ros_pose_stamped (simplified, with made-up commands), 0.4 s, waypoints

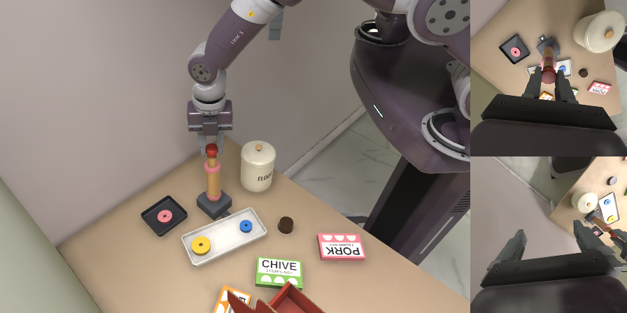R 333 -246 406, 0 0 -100, 0 100 0, 94. L 500 27 236, 0 0 -100, -100 0 0, 29. Base. Camera 488 588 783, -5 -69 -72, -100 6 1
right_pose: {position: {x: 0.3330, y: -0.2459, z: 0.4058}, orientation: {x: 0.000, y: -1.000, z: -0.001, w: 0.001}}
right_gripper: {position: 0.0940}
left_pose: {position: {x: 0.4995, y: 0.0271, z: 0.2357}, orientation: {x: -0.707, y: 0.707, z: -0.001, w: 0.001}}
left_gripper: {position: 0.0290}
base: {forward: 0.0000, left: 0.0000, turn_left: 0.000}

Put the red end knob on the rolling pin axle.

right_pose: {position: {x: 0.3329, y: -0.2458, z: 0.4058}, orientation: {x: 0.000, y: -1.000, z: -0.001, w: 0.001}}
left_pose: {position: {x: 0.4991, y: 0.0271, z: 0.2352}, orientation: {x: -0.348, y: 0.937, z: 0.000, w: 0.002}}
left_gripper: {position: 0.0211}
base: {forward: 0.0000, left: -0.0001, turn_left: 0.000}
